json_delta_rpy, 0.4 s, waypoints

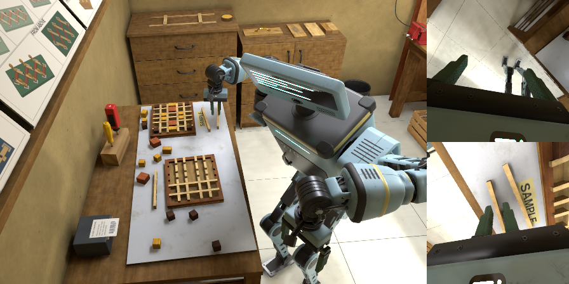R 139 -519 86, 1 0 -100, 78 -62 1, 20. L 477 337 251, 0 0 -100, 0 -100 0, 110. Base. Camera 956 653 1057, -44 -64 -63, -81 58 -3

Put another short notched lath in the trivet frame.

{"right": {"position": {"x": -13.1, "y": -4.7, "z": -9.3}, "rotation": {"roll": -0.4, "pitch": 0.2, "yaw": 2.5}}, "left": {"position": {"x": 0.4, "y": -0.2, "z": 0.1}}, "base": {"forward": -0.1, "left": 0.0, "turn_left": 0.0}}
